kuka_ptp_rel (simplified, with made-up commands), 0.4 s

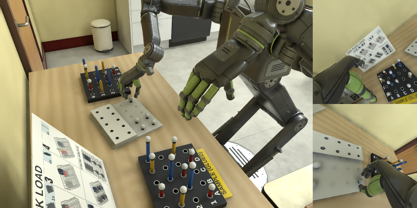R joints 96 32 -115 108 -130 74 -73, 509 -137 44, -1 0 -100, 94 -33 -1, 26, tips 15 26 125, 24 67 125, 6 68 125, -10 40 66, -22 39 60. L joints 104 67 -64 98 -98 96 -152, 477 370 359, 0 0 -100, -100 0 0, 96, tips 15 12 123, 21 -106 124, 4 -106 125, -13 -107 122, -28 -104 102. Torso joints 376. Base. Camera 737 717 678, -30 -73 -61, -93 38 0

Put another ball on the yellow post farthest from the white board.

R: PTP_REL {A1 -1.86, A2 -0.41, A3 -0.84, A4 -0.77, A5 -2.06, A6 -0.84, A7 1.17}
R: GRIP(26.3)
